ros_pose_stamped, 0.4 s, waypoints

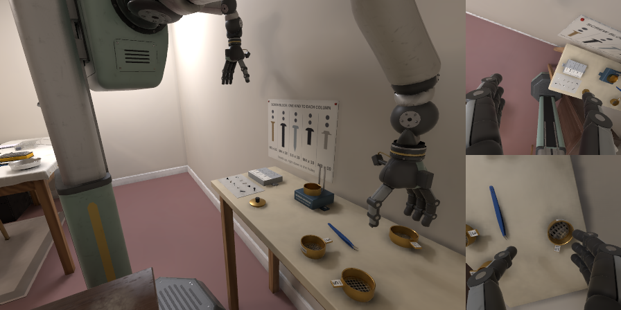R 425 -609 77, 0 0 -100, 85 -53 0, 91, tips 0 -54 145, 23 55 146, 0 55 146, -23 55 146. L 567 108 427, 0 0 -100, 0 -100 0, 126, tips 0 76 145, 23 -74 147, 0 -74 147, -23 -74 147. Base. Camera -140 -724 385, 59 75 -29, 77 -63 -6
right_pose: {position: {x: 0.4250, y: -0.6093, z: 0.0774}, orientation: {x: 0.874, y: 0.486, z: -0.002, w: 0.002}}
right_gripper: {position: 0.0911}
right_thumb: {thumb_x: 0.0000, thumb_y: -0.0540, thumb_z: 0.1452}
right_index: {index_x: 0.0230, index_y: 0.0548, index_z: 0.1464}
right_middle: {middle_x: 0.0000, middle_y: 0.0548, middle_z: 0.1464}
right_ring: {ring_x: -0.0230, ring_y: 0.0548, ring_z: 0.1464}
left_pose: {position: {x: 0.5666, y: 0.1082, z: 0.4271}, orientation: {x: -1.000, y: 0.000, z: 0.001, w: 0.001}}
left_gripper: {position: 0.1261}
left_thumb: {thumb_x: 0.0000, thumb_y: 0.0757, thumb_z: 0.1449}
left_index: {index_x: 0.0230, index_y: -0.0740, index_z: 0.1466}
left_middle: {middle_x: 0.0000, middle_y: -0.0740, middle_z: 0.1466}
left_ring: {ring_x: -0.0230, ring_y: -0.0740, ring_z: 0.1466}
base: {forward: 0.0000, left: 0.0000, turn_left: 0.000}

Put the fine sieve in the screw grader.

right_pose: {position: {x: 0.4526, y: -0.6157, z: 0.0661}, orientation: {x: 0.915, y: 0.404, z: -0.002, w: -0.001}}
right_gripper: {position: 0.0949}
right_thumb: {thumb_x: 0.0000, thumb_y: -0.0573, thumb_z: 0.1453}
right_index: {index_x: 0.0230, index_y: 0.0550, index_z: 0.1468}
right_middle: {middle_x: 0.0000, middle_y: 0.0550, middle_z: 0.1468}
right_ring: {ring_x: -0.0230, ring_y: 0.0550, ring_z: 0.1468}
left_pose: {position: {x: 0.5685, y: 0.1082, z: 0.4261}, orientation: {x: -1.000, y: 0.000, z: 0.001, w: 0.000}}
base: {forward: 0.0001, left: -0.0002, turn_left: 0.000}
